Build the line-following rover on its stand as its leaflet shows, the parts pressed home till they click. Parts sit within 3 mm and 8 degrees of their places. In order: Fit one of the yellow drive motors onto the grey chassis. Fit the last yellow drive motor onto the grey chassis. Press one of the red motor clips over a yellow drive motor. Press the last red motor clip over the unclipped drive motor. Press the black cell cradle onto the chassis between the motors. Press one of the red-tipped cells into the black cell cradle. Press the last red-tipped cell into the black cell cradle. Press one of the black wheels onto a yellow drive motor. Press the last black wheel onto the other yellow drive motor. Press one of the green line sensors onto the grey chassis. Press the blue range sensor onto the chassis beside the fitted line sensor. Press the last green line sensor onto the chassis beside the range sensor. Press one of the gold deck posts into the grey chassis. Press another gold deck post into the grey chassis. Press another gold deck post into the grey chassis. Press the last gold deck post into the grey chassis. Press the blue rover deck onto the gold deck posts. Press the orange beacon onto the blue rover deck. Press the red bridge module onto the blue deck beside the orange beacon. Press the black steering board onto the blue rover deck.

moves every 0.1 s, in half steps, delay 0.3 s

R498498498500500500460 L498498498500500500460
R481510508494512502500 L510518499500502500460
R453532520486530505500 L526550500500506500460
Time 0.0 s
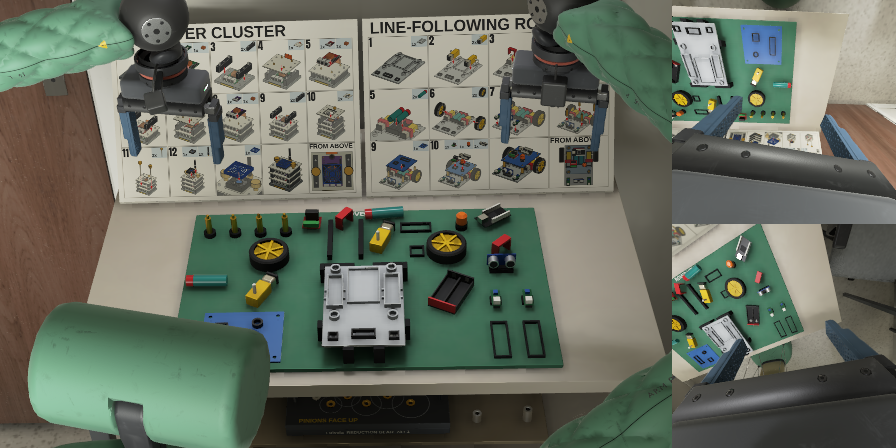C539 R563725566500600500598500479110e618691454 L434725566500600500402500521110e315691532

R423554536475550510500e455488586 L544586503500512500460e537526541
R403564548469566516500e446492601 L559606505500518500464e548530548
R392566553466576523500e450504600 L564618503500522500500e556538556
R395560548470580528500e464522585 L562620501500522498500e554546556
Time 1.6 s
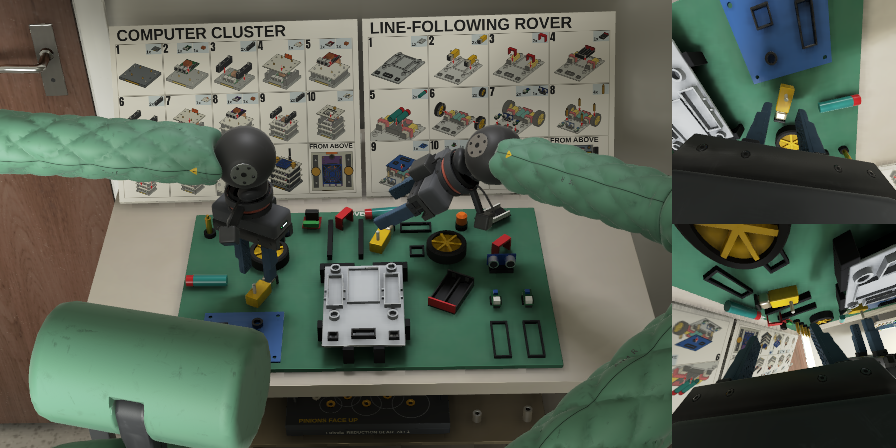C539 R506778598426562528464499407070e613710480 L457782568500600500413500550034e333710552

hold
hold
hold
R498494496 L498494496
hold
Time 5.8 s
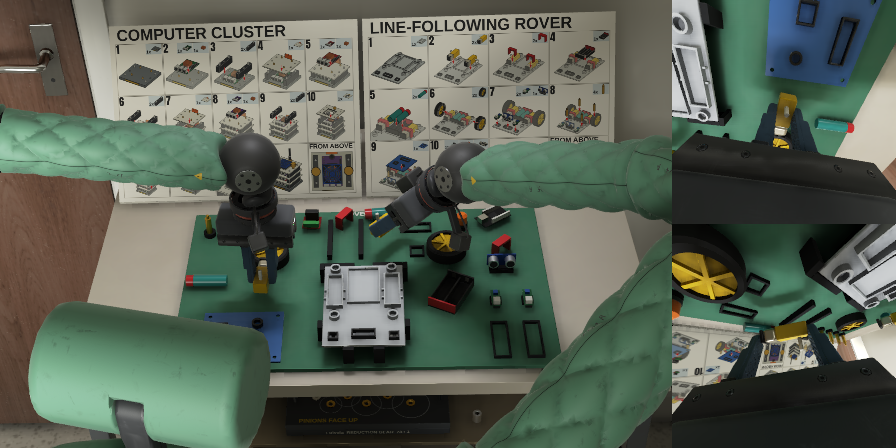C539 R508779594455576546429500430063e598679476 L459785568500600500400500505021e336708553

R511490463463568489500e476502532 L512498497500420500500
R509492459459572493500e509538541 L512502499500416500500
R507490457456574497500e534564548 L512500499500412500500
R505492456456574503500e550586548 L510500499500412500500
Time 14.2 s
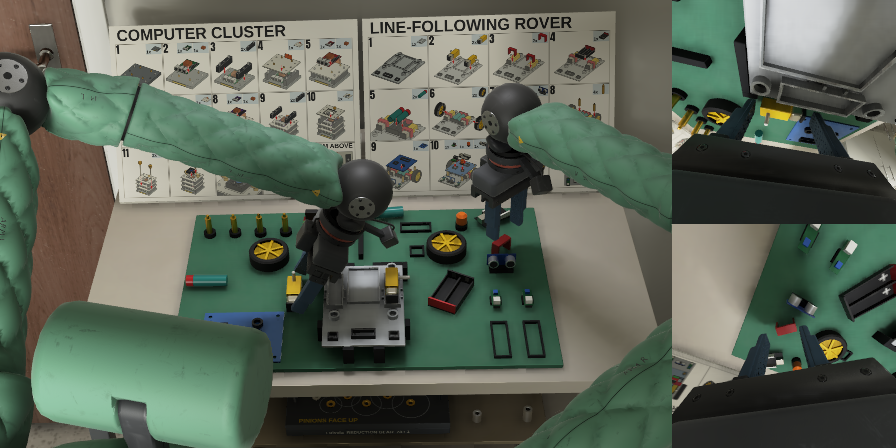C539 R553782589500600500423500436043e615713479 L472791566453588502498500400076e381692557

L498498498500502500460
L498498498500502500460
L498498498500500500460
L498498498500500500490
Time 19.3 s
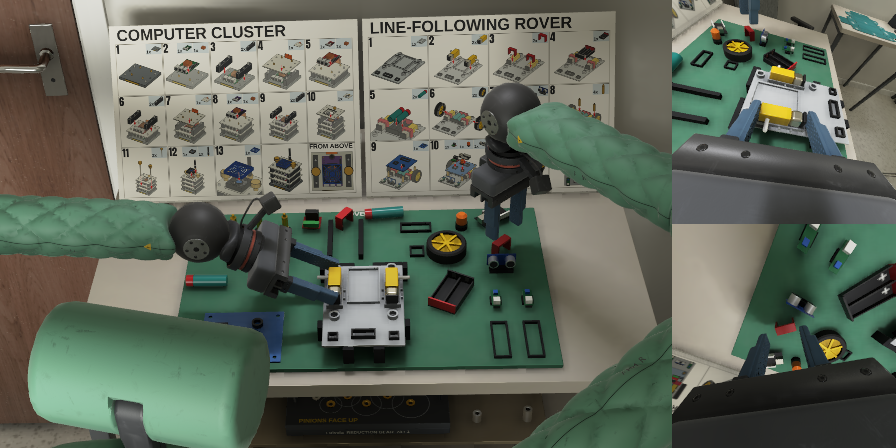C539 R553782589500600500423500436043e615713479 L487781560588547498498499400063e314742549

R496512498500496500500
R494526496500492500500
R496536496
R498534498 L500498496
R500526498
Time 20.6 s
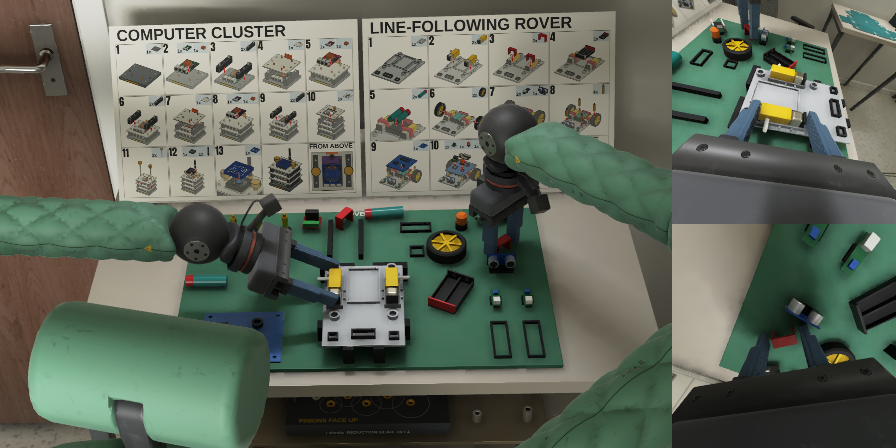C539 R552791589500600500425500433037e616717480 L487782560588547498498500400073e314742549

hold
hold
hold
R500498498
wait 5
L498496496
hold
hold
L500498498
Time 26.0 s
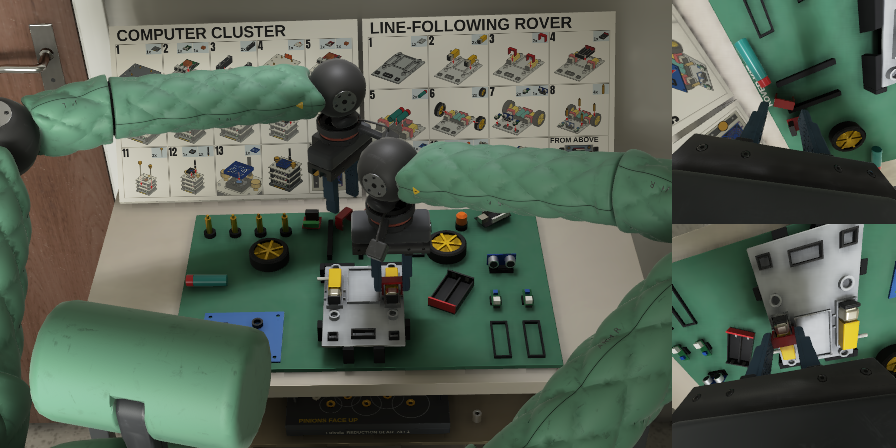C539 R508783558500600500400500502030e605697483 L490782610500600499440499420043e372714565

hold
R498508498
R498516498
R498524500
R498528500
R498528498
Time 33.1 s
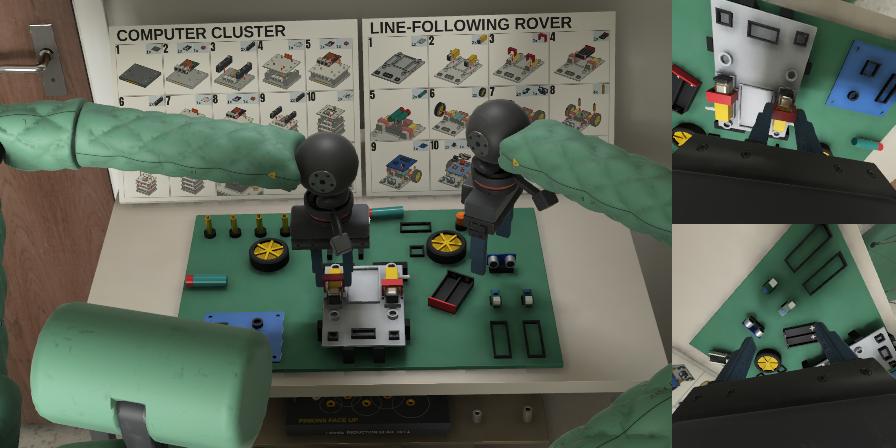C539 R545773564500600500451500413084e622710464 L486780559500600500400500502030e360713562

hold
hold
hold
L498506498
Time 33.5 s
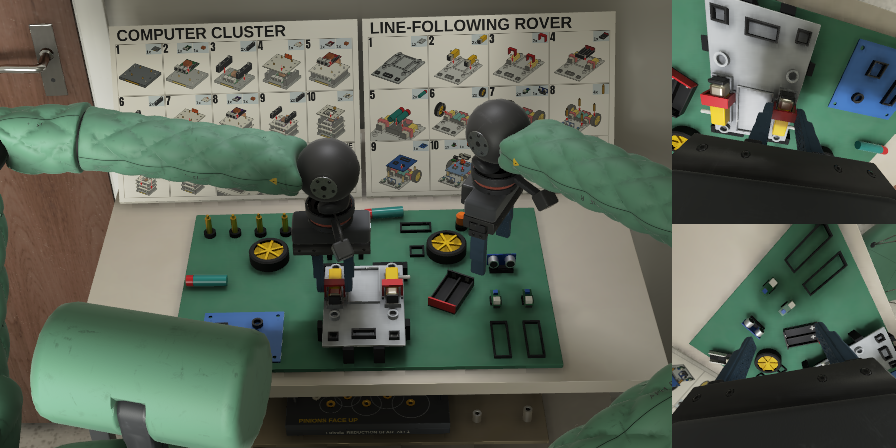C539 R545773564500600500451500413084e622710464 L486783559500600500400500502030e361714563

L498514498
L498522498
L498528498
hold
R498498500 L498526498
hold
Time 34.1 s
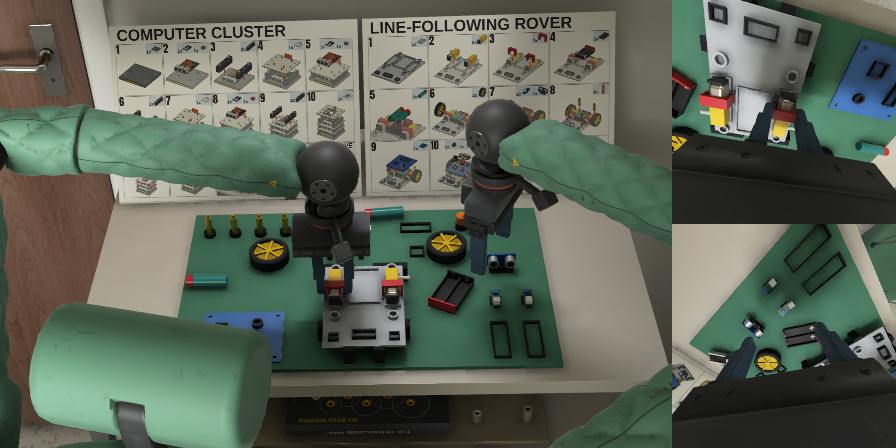C539 R545772564500600500451500413084e622710464 L486783559500600501400500502030e361715563

hold
L498512498
L498500498500500500510e506500502
L498496498500500500509
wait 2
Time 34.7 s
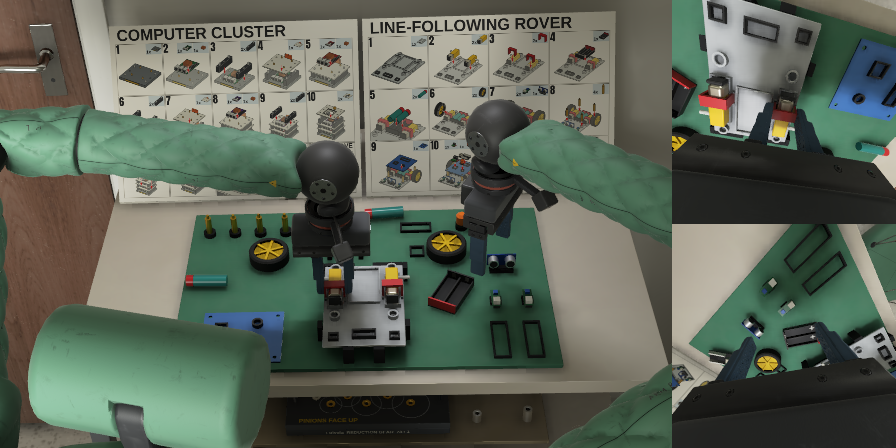C539 R545773564500600500451500413084e622711464 L486783559500600500400500502030e361715563

R492496497 L496490496
R464508497 L496468498
R434522499 L494448500500494500500
R428540502 L473452508500464500500
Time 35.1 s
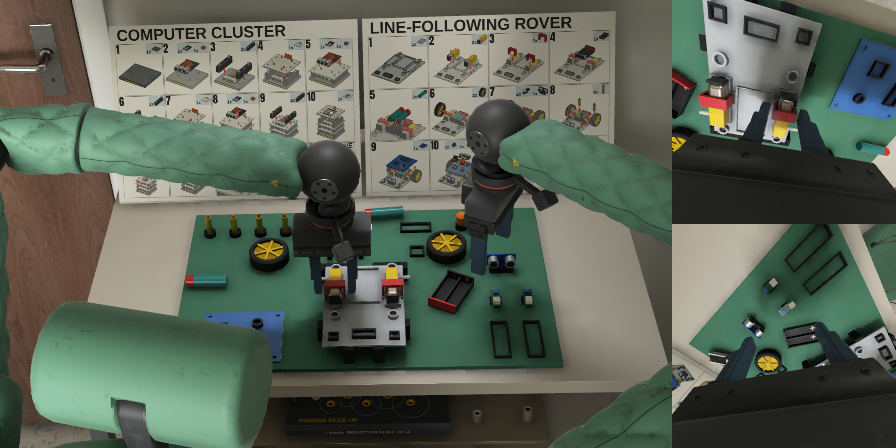C539 R545773565500600500451500413084e622710464 L487783559500600500400500502039e361714563

R440548501 L449472514500432500536e459478483
R466534499 L441488519500416500500e450482482
L443490516500410500500e452482482
L447494516500410500500e456484481
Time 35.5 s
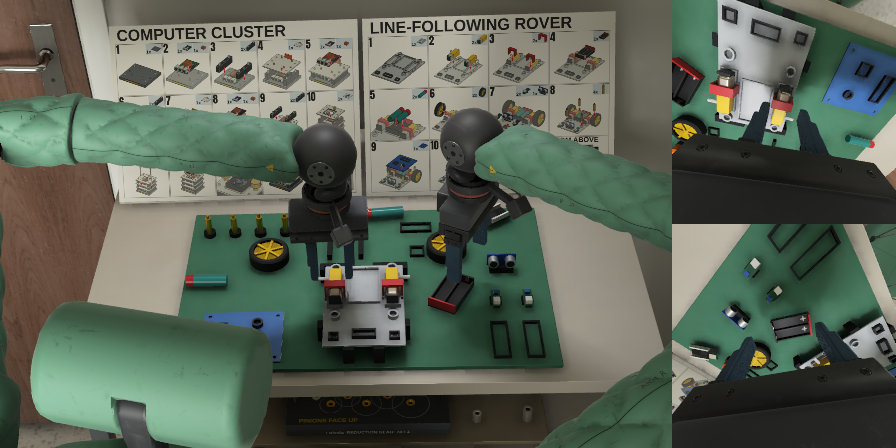C539 R535777565500600500451500413084e618710471 L484775559500600500400500492039e358710561

L449494516500410500500
L447496516500410500500
L447498516500408500500e462486481
L449498514500408500500
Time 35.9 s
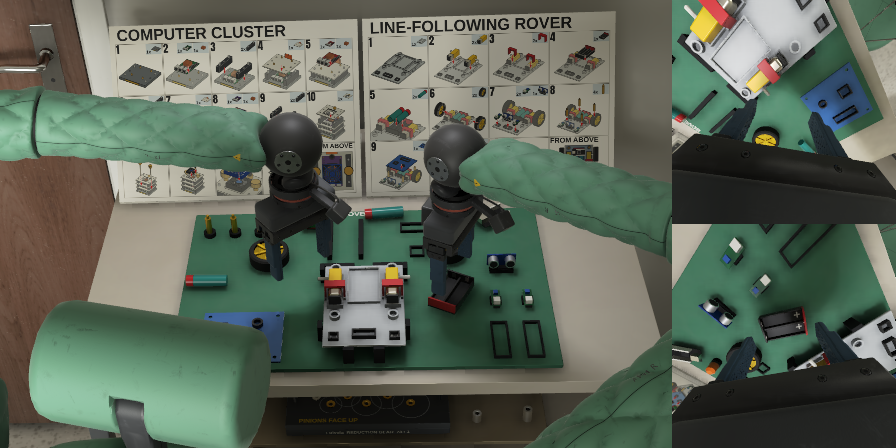C539 R531782564500600500451500413084e617711473 L473774563500600500424500435075e348705556

L453498514500410500500
L453500514500412500500e471492482
L453502516500410500500e470488480
L451502516500408500500e470488480
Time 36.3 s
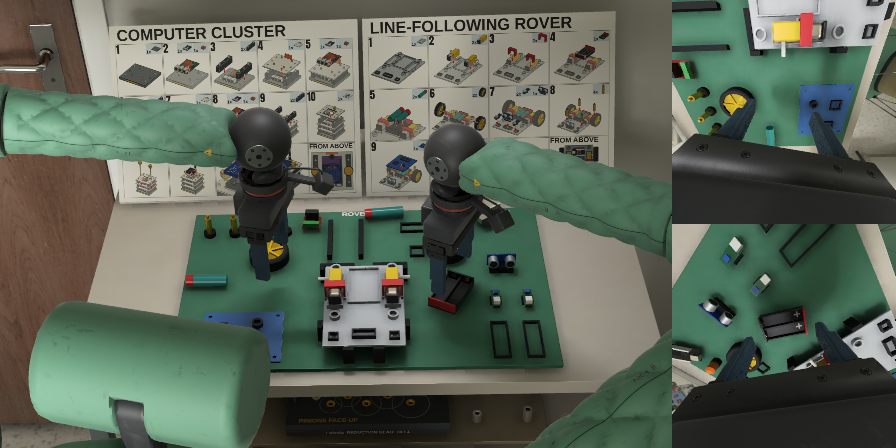C539 R530782565500600500451500413084e617711474 L462774566500600500481500402075e338701551

L451502514500410500500e471492482
L449504514500410500500e471494482
L449508514500410500500e473496482
L445512518500408500500e470498480
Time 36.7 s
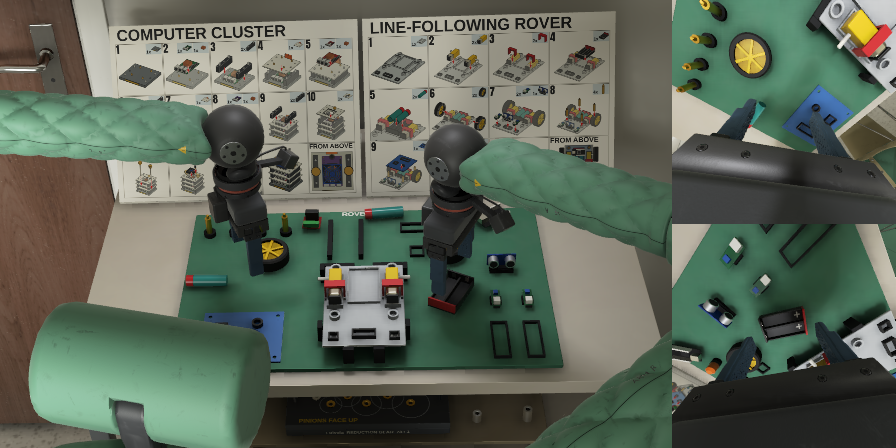C539 R531782564500600500451500413084e617711473 L453774570500600500544499410075e330698545

L447516516500414500500e471500482
L457524513500426500500
L471530508500442502500
L484522503500468502500
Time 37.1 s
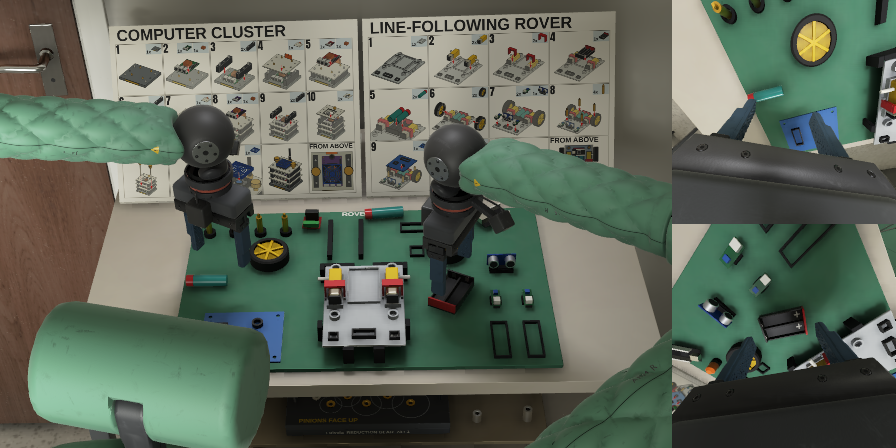C539 R530782564500600500451500413084e617711473 L442777573501600500590499456075e322695540

L494508500500488500500
hold
hold
hold
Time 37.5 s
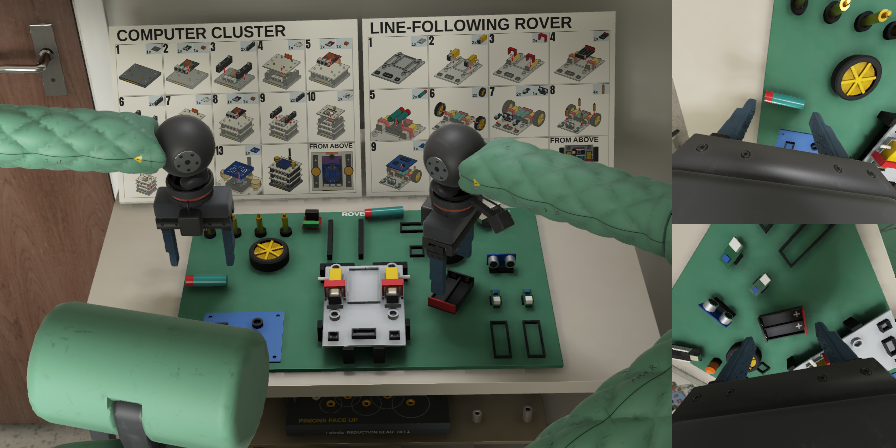C539 R530782565500600500451500413084e617711473 L435782575500600500600500497075e318696538

L500496498
hold
L502494500
R500498498
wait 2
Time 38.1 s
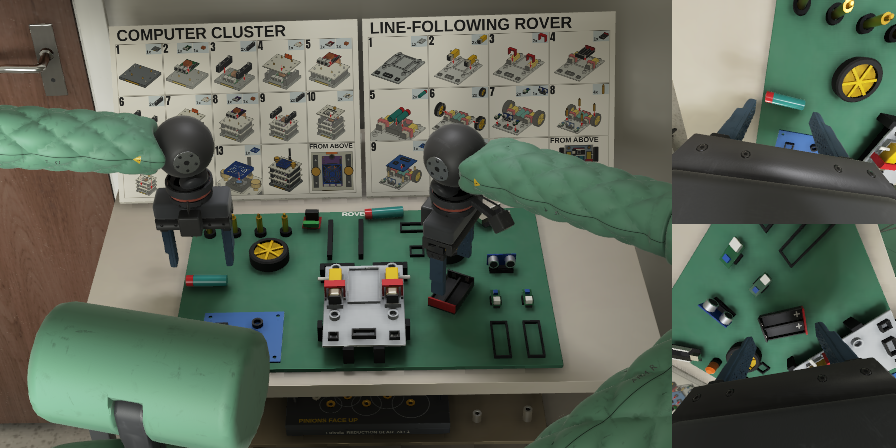C539 R530782565500600500451500413084e617711474 L435782575501600500600499498075e318696537

hold
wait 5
R500512500
R500530500e495510516
R500540498
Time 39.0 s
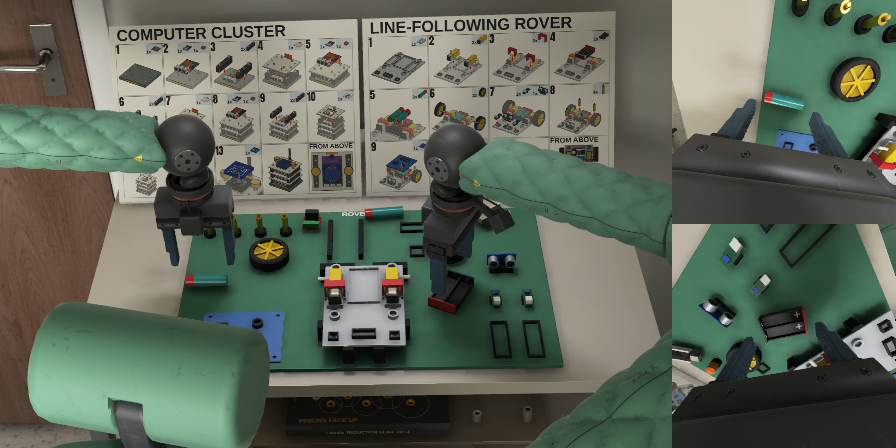C539 R531782564500600500451500413084e617711473 L436782576501600500600499498075e318696538

R498538498
R498528498
R498516498
hold
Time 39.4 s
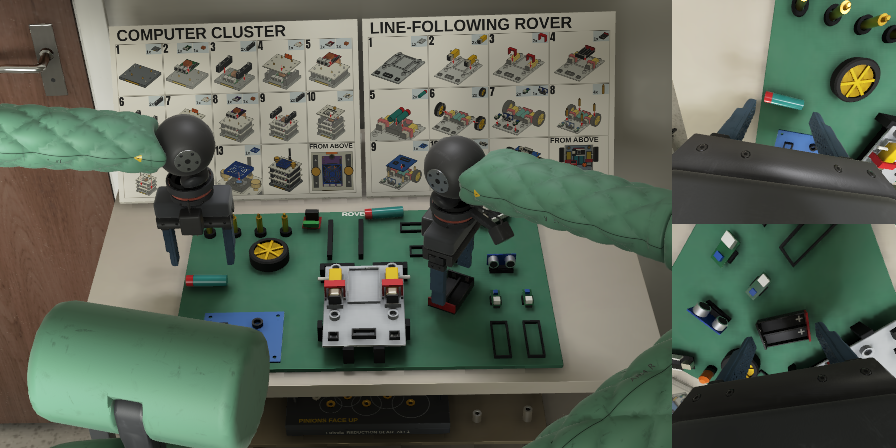C539 R531788565500600500451500413084e617712474 L436782576501600500600499498075e318696538

hold
R500496498500500500460
R500496498500500500460
R500496498500500500460
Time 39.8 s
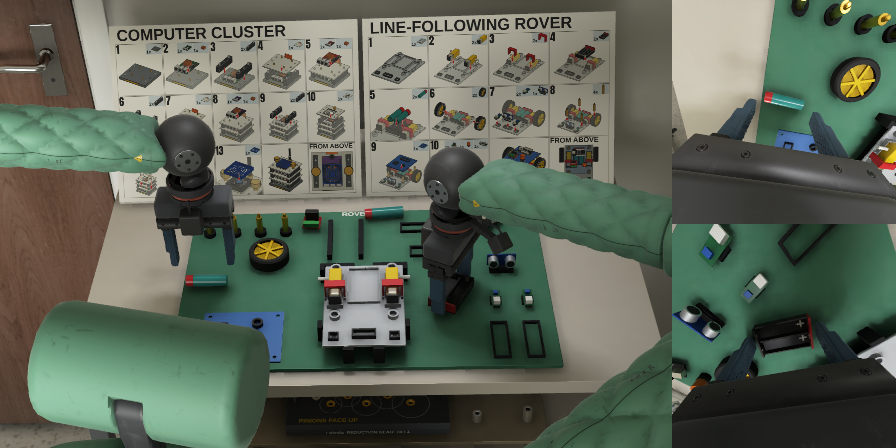C539 R531792565500600500451500413084e618715475 L436782576501600500600499498075e318696538

R500496498500500500490
R500498498500500500490
R498498498500500500490
hold
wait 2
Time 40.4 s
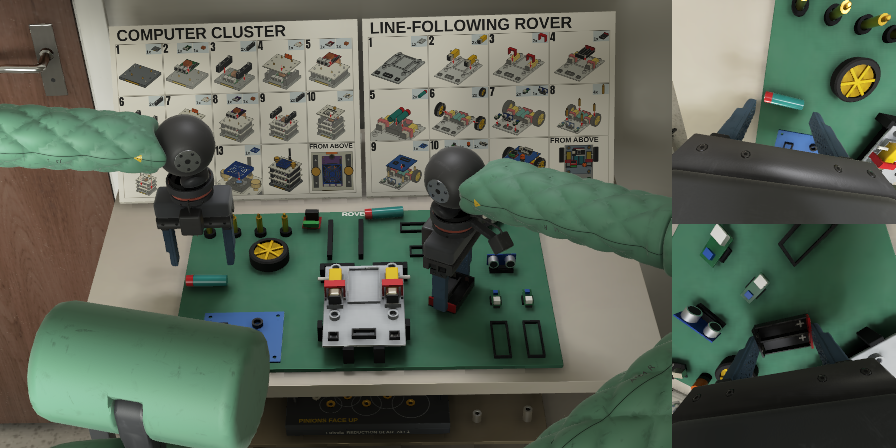C539 R531792565500600500451500413071e618715475 L436782576501600500600499498075e318696538

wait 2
R500476498
R500452498
R500428498e490474499
R496418496500504500500
R484426497500534498500
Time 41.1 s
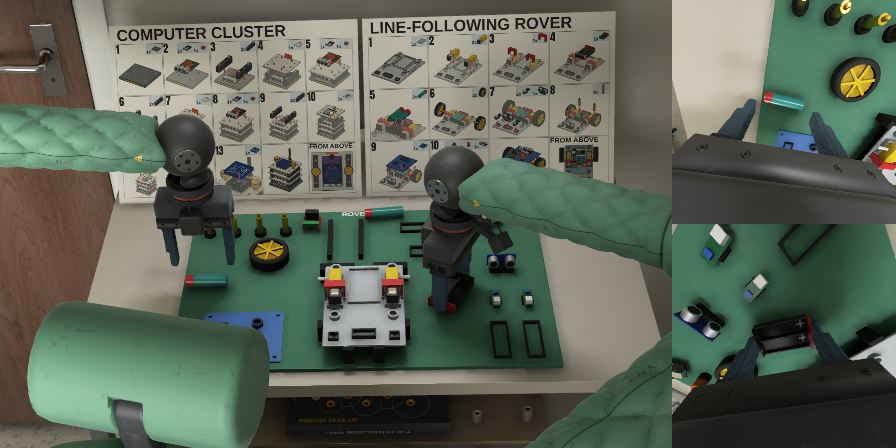C539 R531792565500600500451500413071e618714475 L436782576501600500600499498075e318696538

R472444498500566498500e475462518
R464462499500584500500e470460522
R460470499500588500500e470462522
R458478497500590500500e468464525
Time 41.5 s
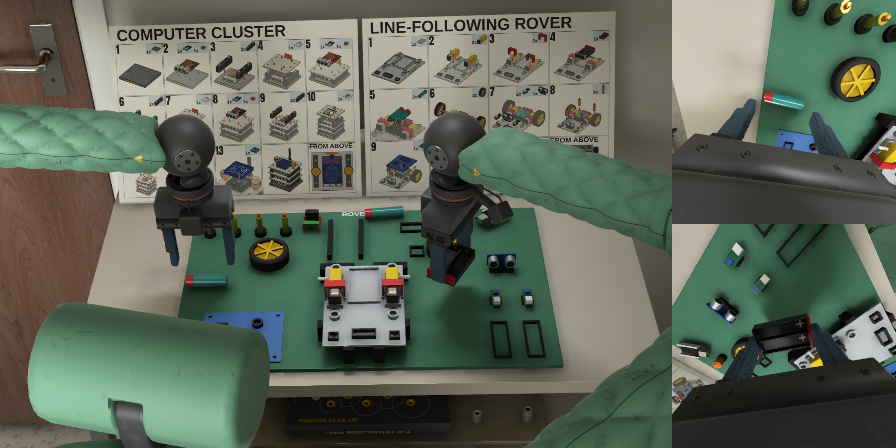C539 R530777564500600500448500414071e616708473 L436782576501600500600499498075e318696538

R460482497500590500500e466464525
R460484495500592500500e466464523
R460486497500590500500e464464523
R460490497500588500500e462464523
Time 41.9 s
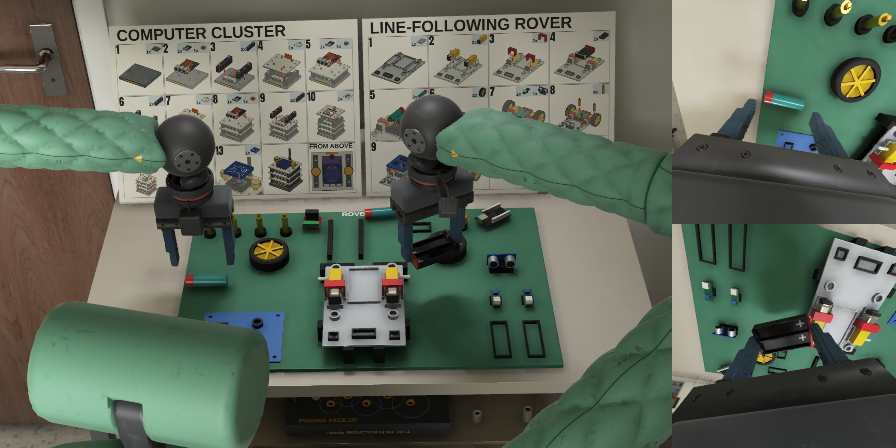C539 R522770564500600500406500466071e610699476 L436782576501600500600499498075e318696538

R460492497500590500500e460462523
R458496497500592500500e458462523
R458498497500592500500e456462525
R458502497500590500500e454464526
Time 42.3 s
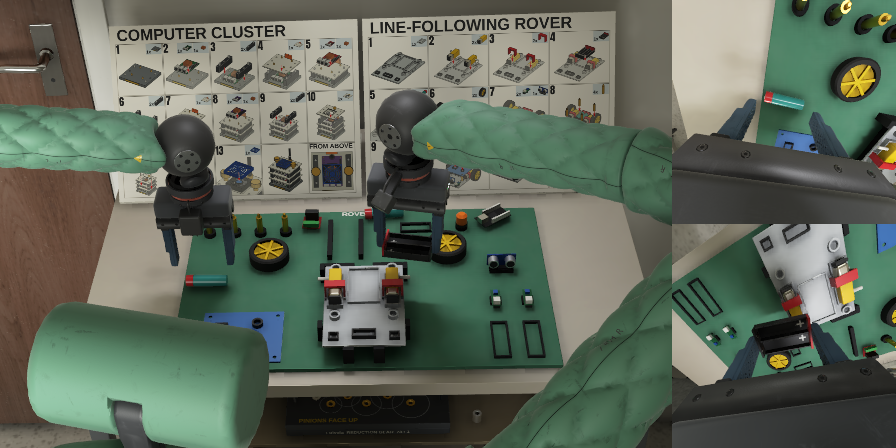C539 R513767564500600500405500530071e604690478 L436782576501600500600499497075e318696538

R458506497500590500500e450462526
R460518495500590500500
R464532497502586500500
R480554498500560500500
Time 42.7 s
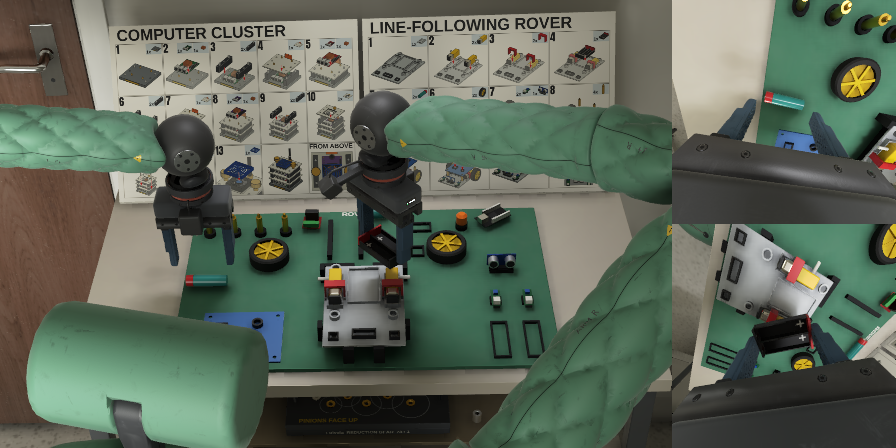C539 R505767564500600499443500582071e595680481 L435782576501600500600499498075e318696538

R494564498500530500500
R502546498500512502500
hold
hold
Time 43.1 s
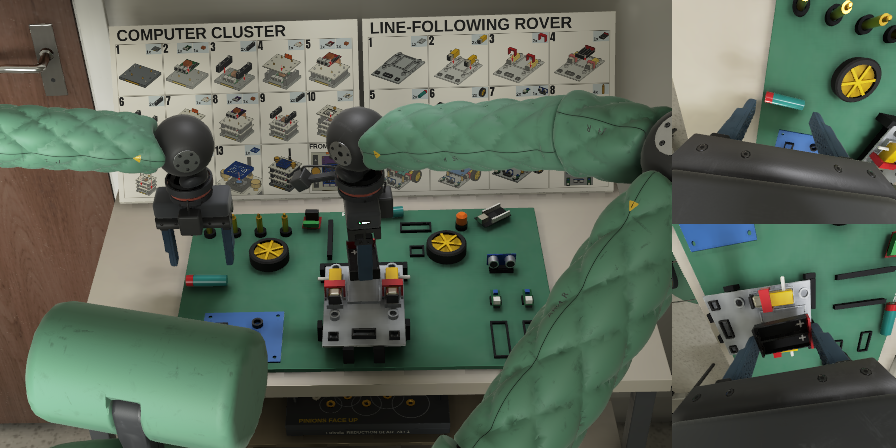C539 R497775563500600500496500600071e586674485 L435782576501600500600499498075e318696538

hold
hold
hold
L502500498
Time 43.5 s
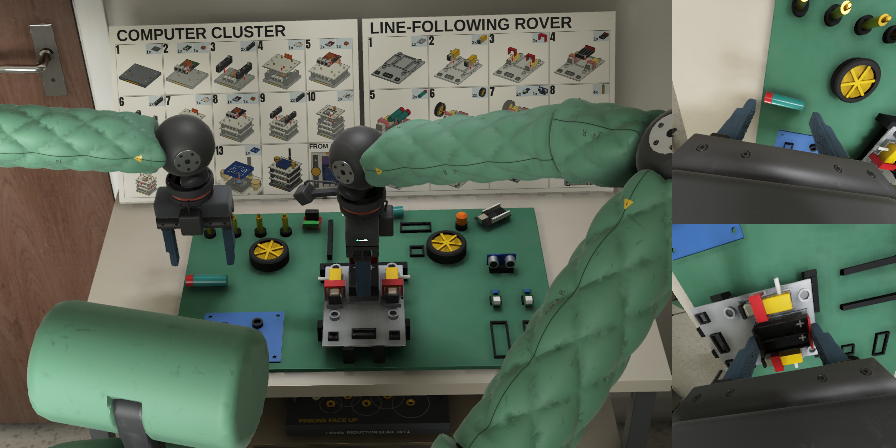C539 R497781563499600500502500600071e586676487 L436782576501600500600499498075e318696538

R502498498
R502498498
hold
hold
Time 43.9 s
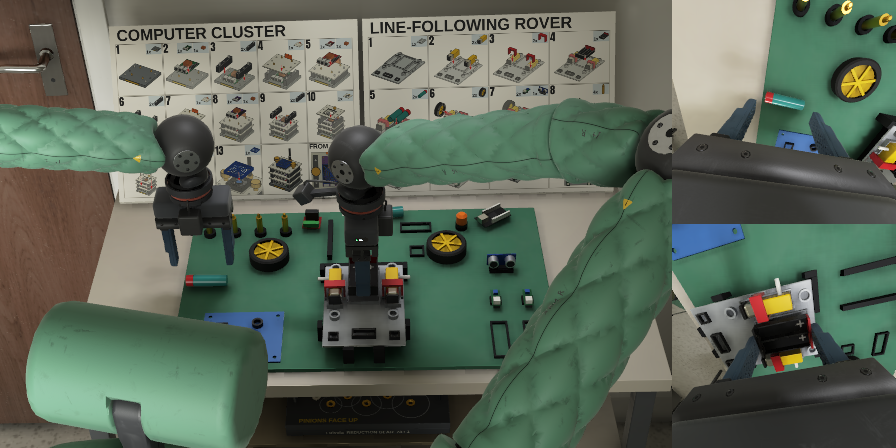C539 R497781563499600500502500600071e586676487 L435782576501600500600499498075e318696538

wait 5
R502502496500500498500
R502506496
R502510496500500498500
R502512498
R500510498
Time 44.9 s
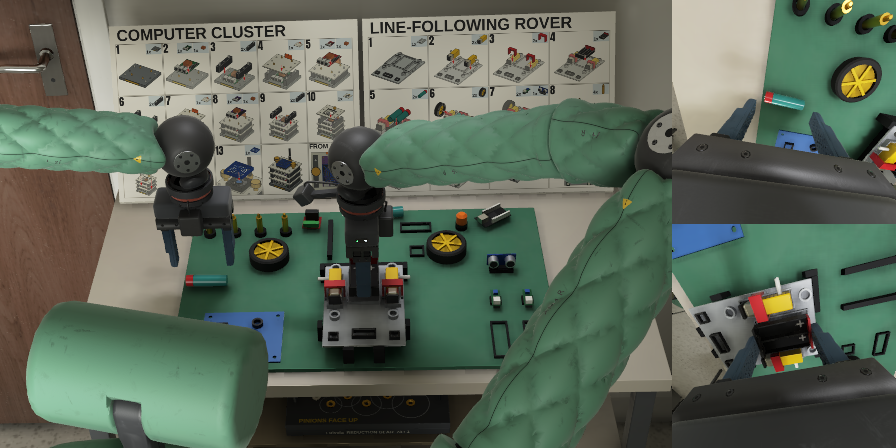C539 R497782563500600500501500600071e585676487 L435782576501600500600499498075e318696538

R500508498
hold
hold
R502512496
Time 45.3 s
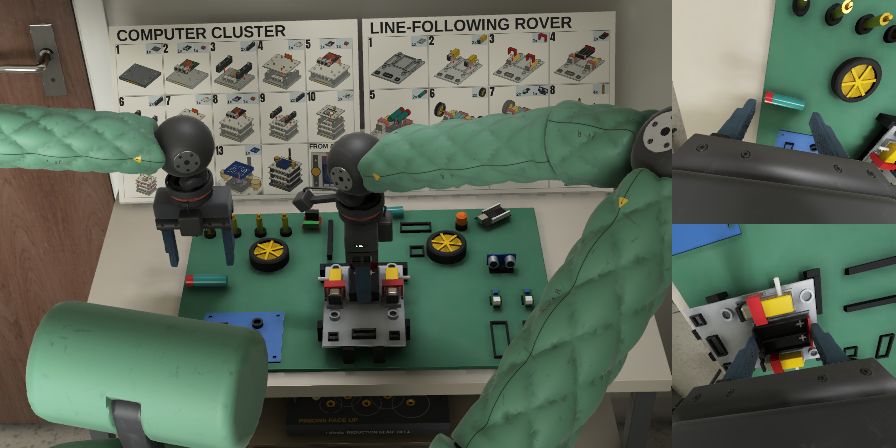C539 R497784563501600499501501600071e585676488 L435782576501600500600499498075e318696538

R502516496
R502524498
R502528498e490514521
R502530498e492514521
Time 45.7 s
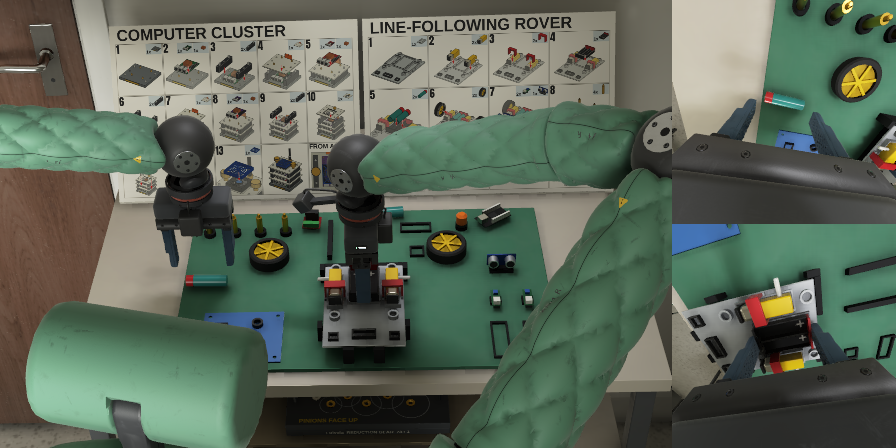C539 R497784563501600500502500600071e585677488 L435782576501600500600499498075e318696538

hold
hold
L502498500
R502524496 L502498500
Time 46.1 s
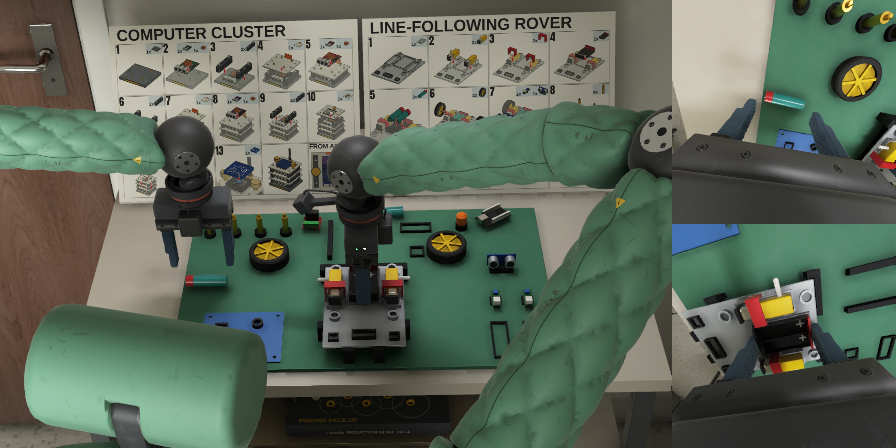C539 R497785563500600500502500600071e584676489 L435782575501600500600499497075e319696538

R502512496 L502510500502502502500
R502498496 L504522500502504502500
R502498496 L504528500
R502498496 L502526498
L500518496
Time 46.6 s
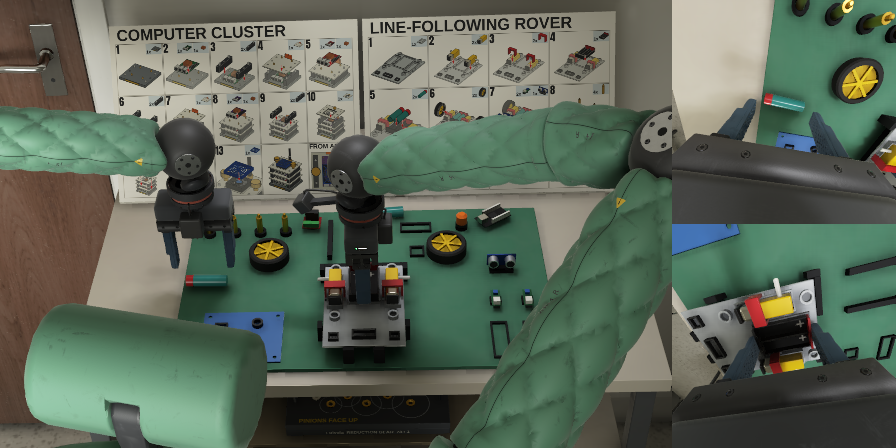C539 R497785563500600500502500600071e584676489 L436784576500600500600500497075e319697538

L500510494
L502504496
hold
hold
